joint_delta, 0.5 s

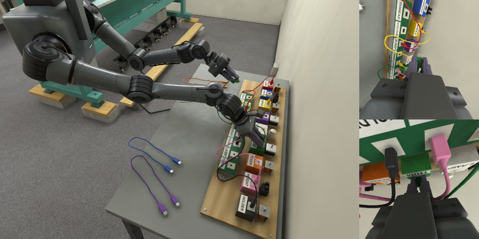R joints 60 -7 22 35 36 -37 152, 826 -347 71, 65 -28 -70, 40 92 1, 15. L joints 45 -15 -17 67 -4 -57 102, 763 -62 188, 77 -34 -54, 54 -10 83, 15. Torso joints 386. Base. Camera 480 -897 734, 2 72 -69, 100 -3 0

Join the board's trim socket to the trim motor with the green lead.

R498498499506503498498518 L500500500499500501500485 B500500500
